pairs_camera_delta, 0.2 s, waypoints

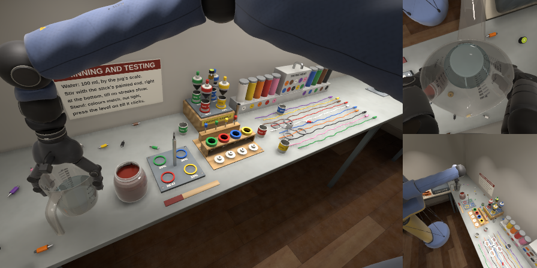R -387 153 595, -12 82 56, -98 -2 -18, 116, tips 0 -76 175, 15 61 178, -15 62 178. Base. Camera 695, 7 -77 -63

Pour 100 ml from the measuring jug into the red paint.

position x=+36 y=+12 z=-23 rotation rx=-3.5 ry=+5.9 rz=+5.1 grip=-15 thumb thumb_x=+0 thumb_y=+18 thumb_z=+4 index index_x=-1 index_y=-21 index_z=+0 middle middle_x=+1 middle_y=-22 middle_z=+1 | base forward=+0 left=+0 turn_left=+0.0
